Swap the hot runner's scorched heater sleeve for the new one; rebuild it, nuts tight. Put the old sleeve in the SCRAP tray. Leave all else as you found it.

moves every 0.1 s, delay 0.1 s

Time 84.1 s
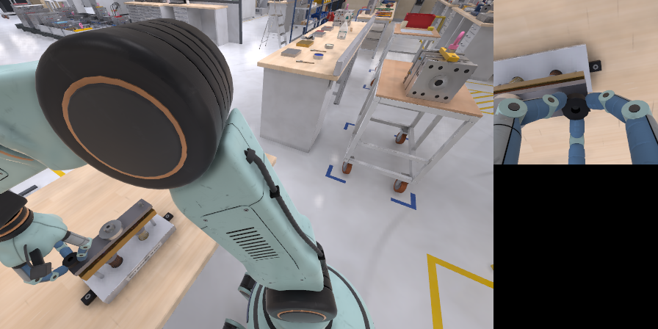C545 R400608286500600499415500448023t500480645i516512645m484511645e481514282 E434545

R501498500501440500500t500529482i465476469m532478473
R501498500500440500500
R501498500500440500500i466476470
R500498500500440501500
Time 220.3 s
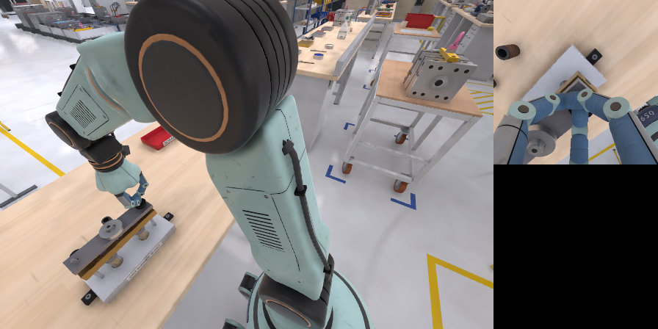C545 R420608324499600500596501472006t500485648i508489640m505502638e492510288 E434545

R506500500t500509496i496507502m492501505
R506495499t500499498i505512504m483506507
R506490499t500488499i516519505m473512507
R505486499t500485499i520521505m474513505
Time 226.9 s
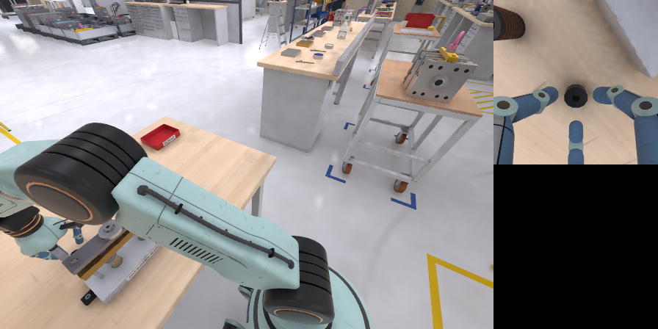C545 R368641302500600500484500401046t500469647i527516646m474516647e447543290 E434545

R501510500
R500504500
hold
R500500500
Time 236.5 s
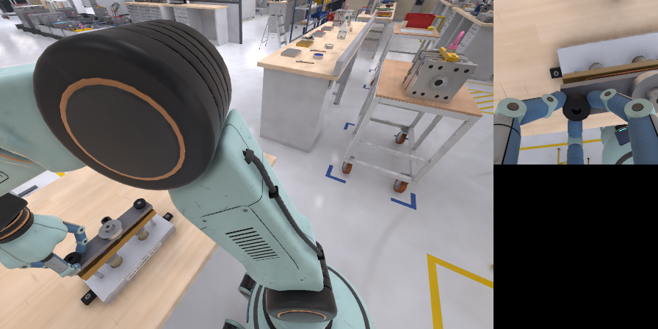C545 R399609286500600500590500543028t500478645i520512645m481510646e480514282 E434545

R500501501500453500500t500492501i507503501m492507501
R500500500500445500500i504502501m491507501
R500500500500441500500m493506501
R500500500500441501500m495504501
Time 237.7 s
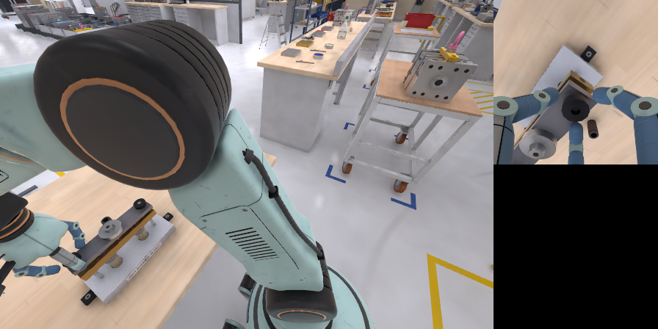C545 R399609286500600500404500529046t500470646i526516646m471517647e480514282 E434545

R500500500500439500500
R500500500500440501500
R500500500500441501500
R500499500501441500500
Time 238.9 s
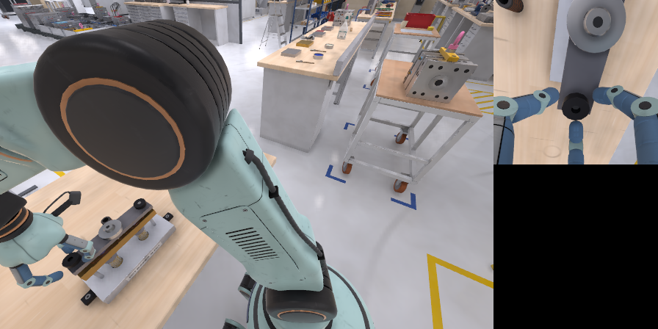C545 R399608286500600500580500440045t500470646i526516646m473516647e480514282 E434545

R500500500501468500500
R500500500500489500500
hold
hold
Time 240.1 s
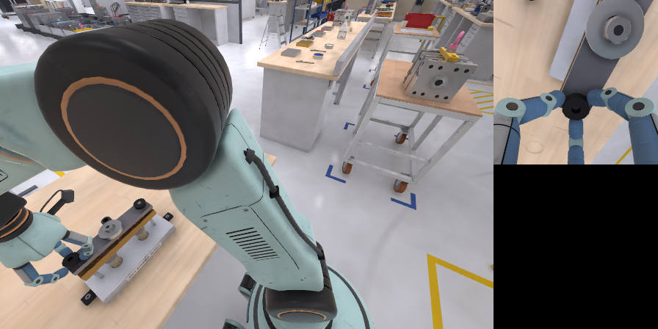C545 R399608286500600500568500427026t500479646i518510645m483510645e480514282 E434545

R501500500499558500500m538478465
R501499500499560500500m537480466
R501499500500559500500t500531479i462477465m538480467
R500498499500559500500m538481467
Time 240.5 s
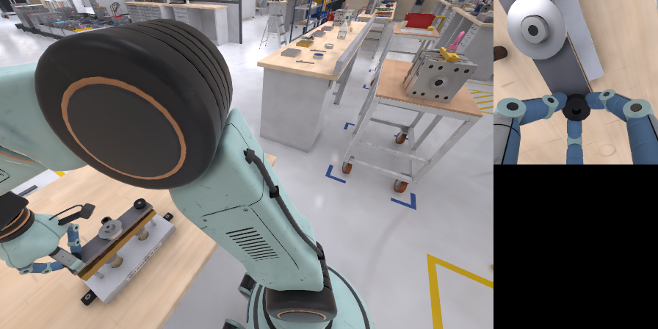C545 R399609286500600500488500401023t500481644i517511644m483508644e480514282 E434545

R500498499500560500500i462476465
R500499499499559500500
R500499499499560500500
R500498499500559500500
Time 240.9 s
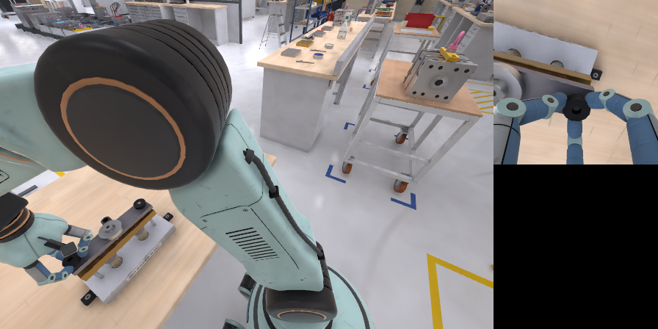C545 R399609286500600500421500438023t500481644i517510644m483508644e480514282 E434545

R500499499500559500500
R500499499500560500500
R499498499500561500500
R499499499500559500500
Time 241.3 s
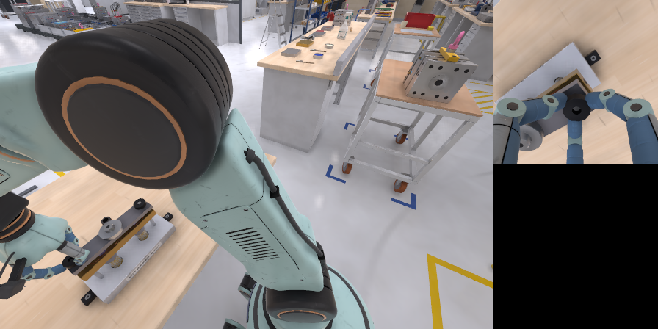C545 R400609286500600500406500533023t500481644i517510644m483508644e480514282 E434545

R499499499499560500500i462476464m539482466
R499498499499560500500
R499498500500560500500
R499499500500559500500
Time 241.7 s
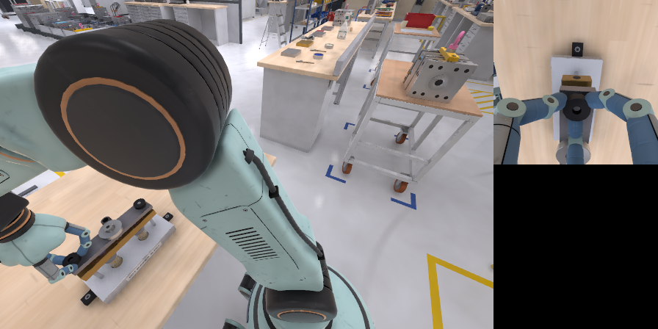C545 R400609286500600500467500594023t500481644i518510644m484509644e480514282 E434545

R499499500500560500500
R499498500500559500500
R499498501500559500500
R499499501500560500500
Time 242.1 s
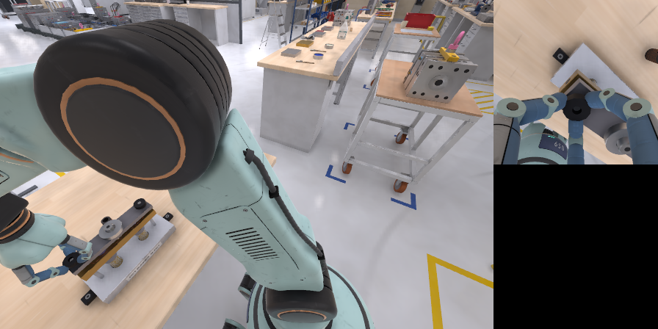C545 R400609286500600500542500591023t500481644i518510644m484509644e480514282 E434545

R499499501500558500500
R500498501500552500500
R500498501500532500500
R500499501500511500500
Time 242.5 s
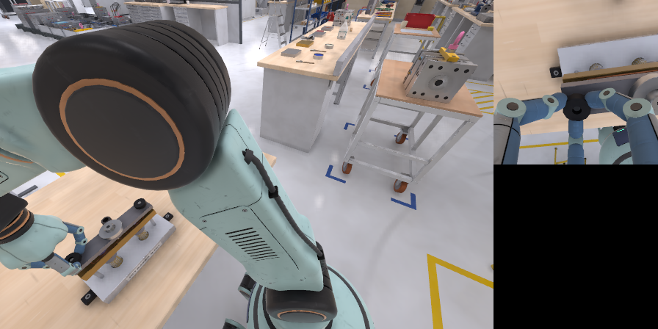C545 R399609286500600500596500529023t500481644i518510644m484509644e480514282 E434545

hold
hold
R500498501500496500500t500516492i477485486m522489487
R500498501500492500500t500499500i499500500m501500500
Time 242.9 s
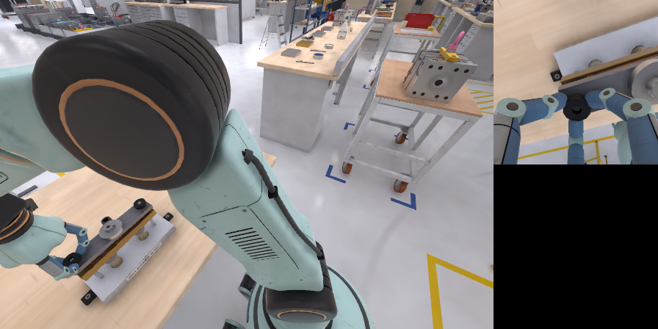C545 R399609286500600500598500520023t500481644i518510644m484509644e480514282 E434545

R500499501500486500500t500498500i502501500m499501500
R500499501500480501500t500497500i503501500m498502500
R500500501500472500500t500497500i504501500m498503500
R501500501500464500500m499502499
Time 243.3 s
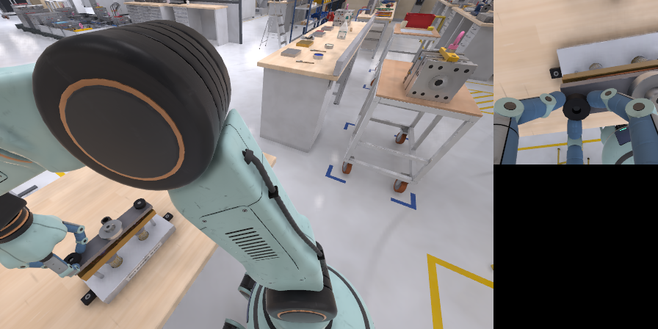C545 R399608286500600500590500543030t500477644i520512645m480510645e480514282 E434545

R500500500500453500500m500502499
R500500499500445500500t500498500i502501500m498502500
R500500499500441500500t500496501i502502501m496502502
R500500500500441500500t500496501i503502501m496502502
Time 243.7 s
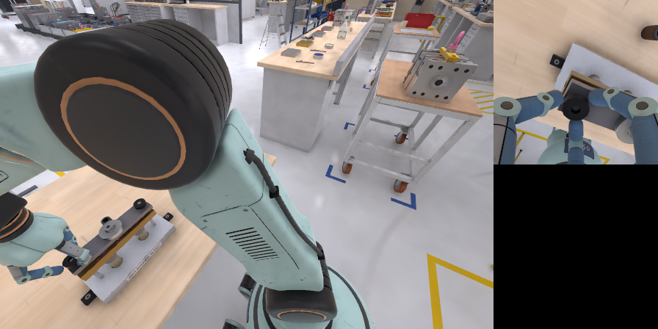C545 R399608286500600500548500588034t500475645i523513645m479513644e480514282 E434545

R500500501500441500500t500496501m496502501
R500500500500441500500i502501501m497501501
R500500500500440500500t500498501
R500500500500440500500
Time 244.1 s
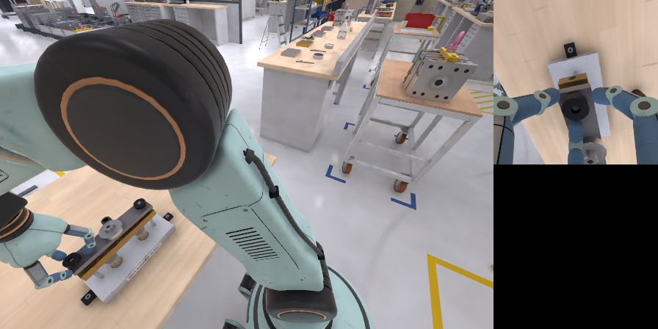C545 R399608286500600500453500588043t500470646i526515646m474515646e480514282 E434545

R500500500500440500500
R500500500500440500500
R500500500500440500500
R500500500500441500500
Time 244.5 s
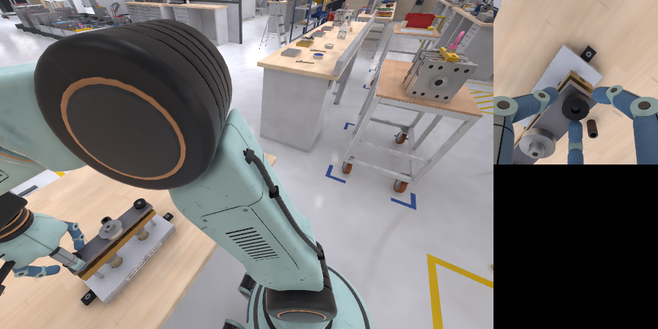C545 R399608286500600500402500518045t500469647i526515647m474515647e480514282 E434545

R500500500500440500500
R500500500500440500500
R500500500500441501500
R500500500500441501500
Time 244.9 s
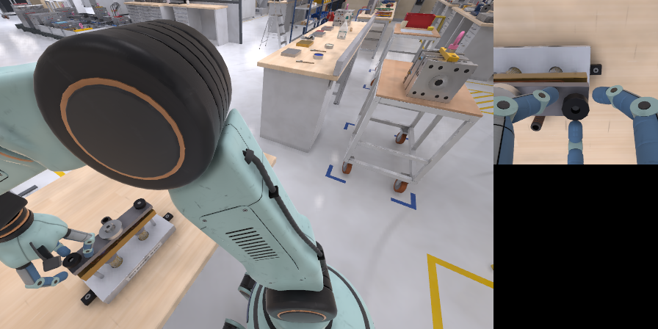C545 R399608286500600500425500434045t500469647i526515647m474515647e480514282 E434545

R500500500501441500500
R500500500501440500500
R500500500500440500500
R500500500500440500500
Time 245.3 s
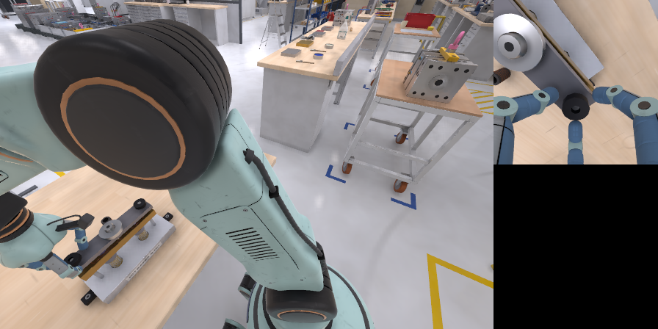C545 R399608286500600500504500400045t500469647i526515647m474515647e480514282 E434545

R500500500500440500500
R500500500500441501500
R500500500500443501500
R500500500501448500500
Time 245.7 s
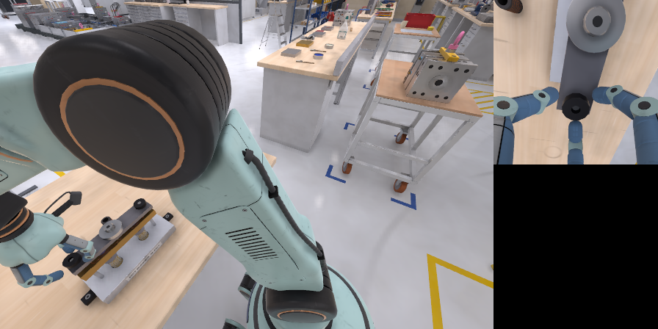C545 R399608286500600500580500440045t500469647i526515647m474515647e480514282 E434545

R500500500501468500500
hold
hold
hold
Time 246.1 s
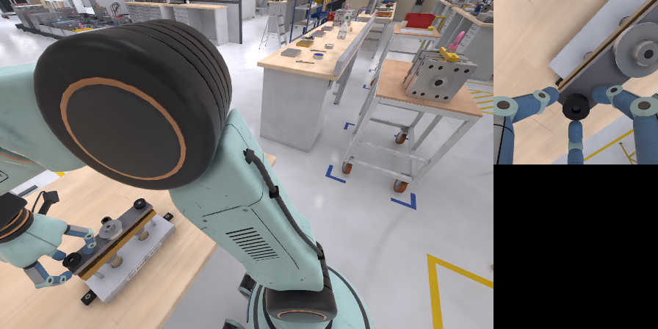C545 R399608286500600500597500474045t500469647i526515647m474515647e480514282 E434545

R500500500500504500500t500511500i491495500m509495500
R500500500499508500500t500510497i487493495m513493495
R500500500499514500500t500503500i496498500m504498500
R500500500500520500500t500502499i497499499m503499499
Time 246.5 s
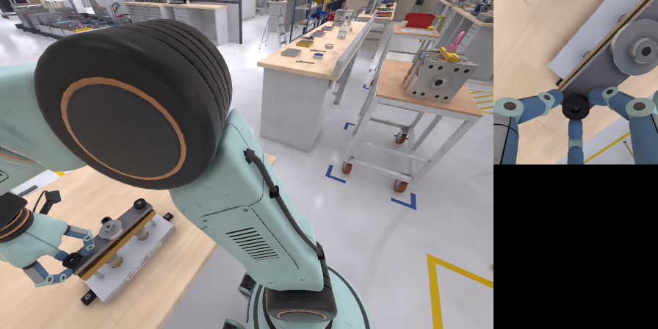C545 R399608286500600500594500466028t500478645i519511645m481511645e480514282 E434545

R500500500500528500500t500517493i480489489m521488489
R500500500500536500500t500531482i464479472m536479472
R500500500500546500500t500536476i459477462m540476462
R500500500500556499500m539477463
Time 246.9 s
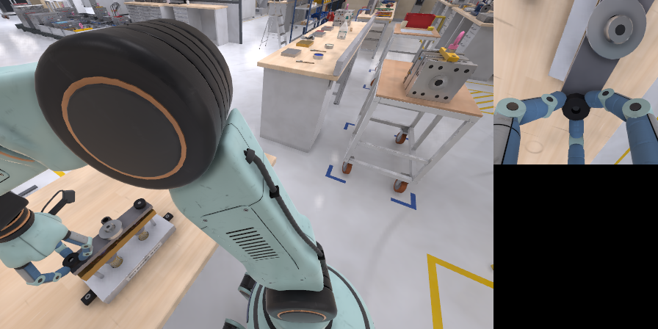C545 R399609286500600500568500427023t500480645i518509645m484510645e480514282 E434545

R501499500500559499500t500534477m538477464
R501499500500559500500
R501499500500560500500t500533477
R501499500499560500500
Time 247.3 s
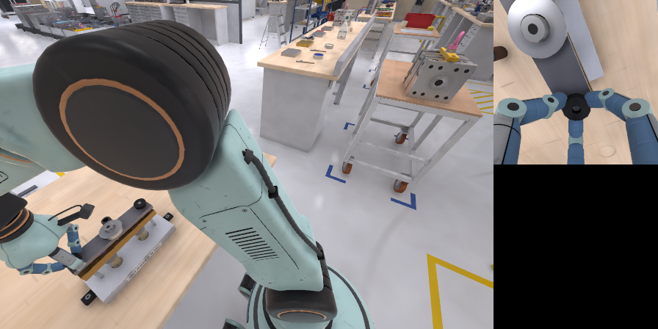C545 R399609286500600500488500401023t500481645i518510645m484509645e480514282 E434545

R501499499499560500500
R501499499500560500500
R500499499500560500500
R500499499500560500500
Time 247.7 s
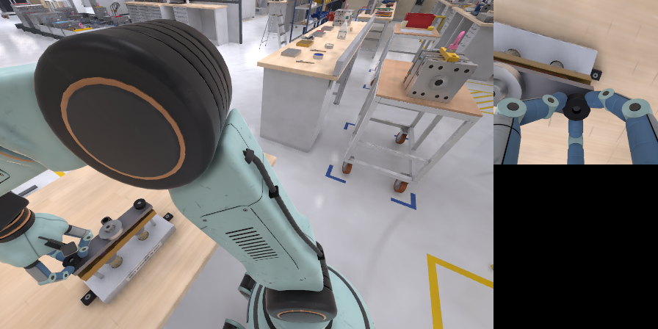C545 R399609286500600500421500438023t500481644i518510645m484510645e480514282 E434545

R500499499500561500500
R500499499500559500500
R499499499499560500500
R499499499499560500500
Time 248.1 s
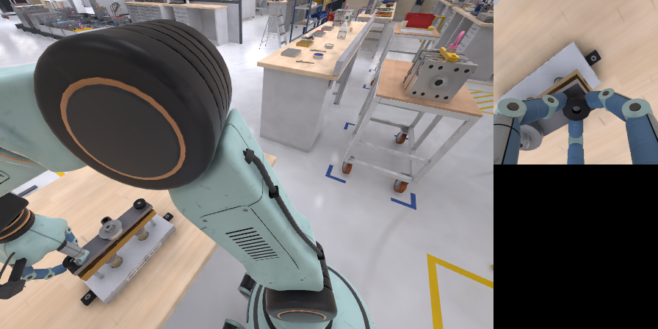C545 R400609286500600500406500533023t500481644i518510645m484510645e480514282 E434545

R499499499500560500500m539479464
R499499499500560500500
R499499500500560500500
R499499500500560500500
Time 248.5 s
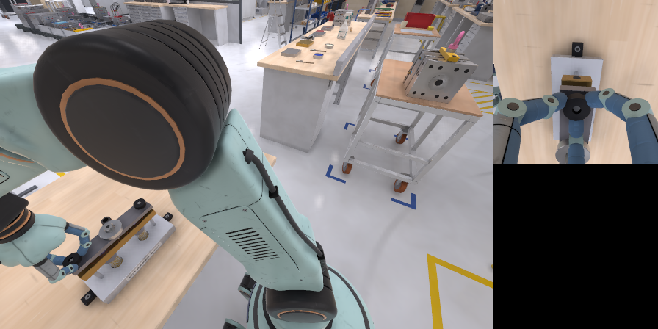C545 R400609286500600500467500594023t500481644i518510645m484510644e480514282 E434545

R499499500500559500500
R499499500500561500500
R499499501500560500500i458478462
R499499501500560500500
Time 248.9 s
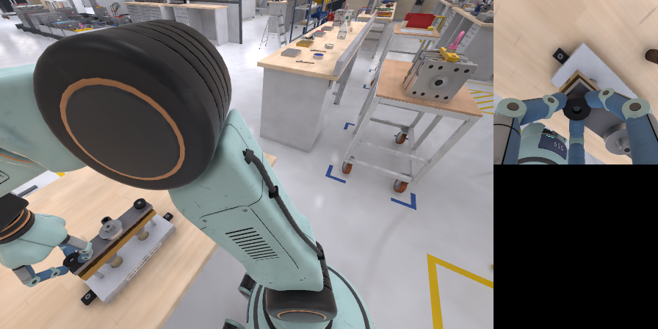C545 R400609286500600500552500585023t500481644i518509645m484510644e480514282 E434545

R499499501500558500500
R500499501500553500500
R500499501500532500500
R500499501500512500500
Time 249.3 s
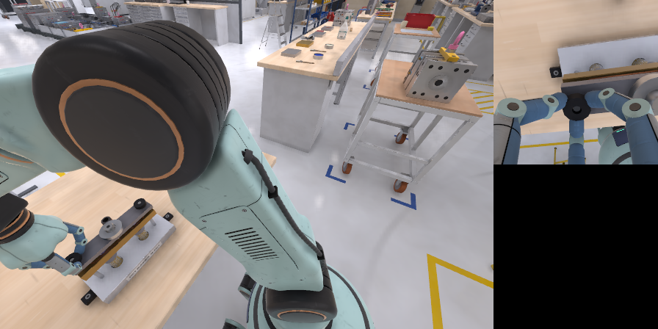C545 R399609286500600500597500523023t500481644i518510645m484510644e480514282 E434545

hold
hold
R500499501500496500500t500526485i465482474m531482476
R500499501500491500500t500509496i486493494m512493494
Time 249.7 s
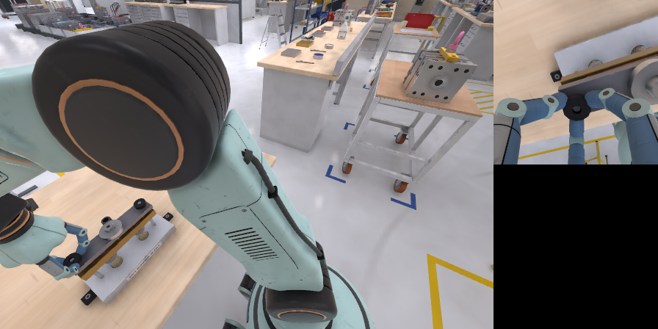C545 R399609286500600500598500519023t500481644i518510645m484510645e480514282 E434545

R500499501500485500500t500499500i501500500m500501500
R500500501500480501500t500497500i503501500m499502500
R500500500500472501500t500496500i505501500m498503500
R501500500500464500500t500492500i507502500m495505500
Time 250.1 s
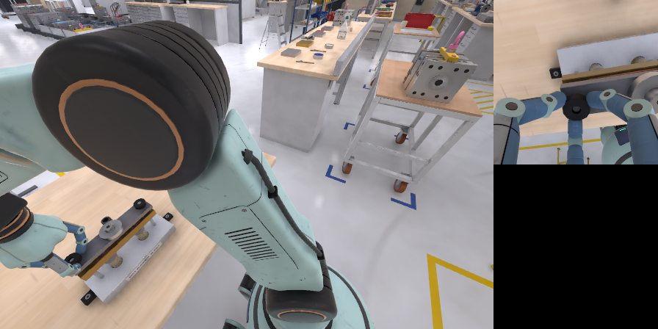C545 R399609286500600500590500543029t500478645i520512645m480511646e480514282 E434545

R500500500500453500500t500493502i506503501m493505501
R500500500500445500500m494503501
R500500500500442500500t500498501m497501501
R500500500500440500500
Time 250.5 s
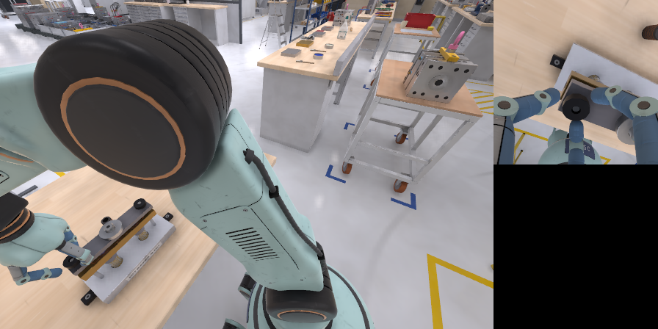C545 R399609286500600500538500592043t500471646i526514646m474516646e480514282 E434545

R500500500500440500500t500499500
R500500500500440500500
R500500500500440500500
R500500500500441500500
